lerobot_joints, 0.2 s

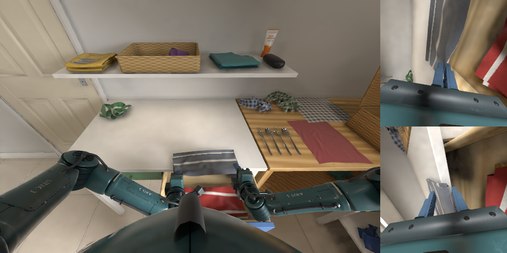R joints 56 48 -119 112 -27 -71 29, 431 -211 827, 87 0 -50, -50 -1 -87, 38. L joints 57 17 -122 105 -11 -93 31, 410 51 831, 87 1 -49, -49 -1 -87, 4. Torso joints 470. Base. Head 0 43. Camera 112 0 1403, 73 0 -68, 0 -100 0
{"right_j1.pos": 55.6, "right_j2.pos": 48.4, "right_j3.pos": -118.7, "right_j4.pos": 112.3, "right_j5.pos": -27.0, "right_j6.pos": -71.4, "right_j7.pos": 29.3, "right_grip.pos": 34, "left_j1.pos": 57.2, "left_j2.pos": 17.3, "left_j3.pos": -121.6, "left_j4.pos": 105.2, "left_j5.pos": -11.4, "left_j6.pos": -92.8, "left_j7.pos": 31.0, "left_grip.pos": 4, "t1.pos": 469.7, "forward.pos": 0.0, "left.pos": 0.0, "turn_left.pos": 0.0, "pan.pos": 0.0, "tilt.pos": 43.0}

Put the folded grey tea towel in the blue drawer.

{"right_j1.pos": 55.7, "right_j2.pos": 48.8, "right_j3.pos": -118.5, "right_j4.pos": 113.6, "right_j5.pos": -26.6, "right_j6.pos": -72.5, "right_j7.pos": 28.7, "right_grip.pos": 23, "left_j1.pos": 57.2, "left_j2.pos": 17.3, "left_j3.pos": -121.6, "left_j4.pos": 105.2, "left_j5.pos": -11.4, "left_j6.pos": -92.8, "left_j7.pos": 31.0, "left_grip.pos": 0, "t1.pos": 469.7, "forward.pos": 0.2, "left.pos": 0.0, "turn_left.pos": 0.0, "pan.pos": 0.1, "tilt.pos": 42.8}
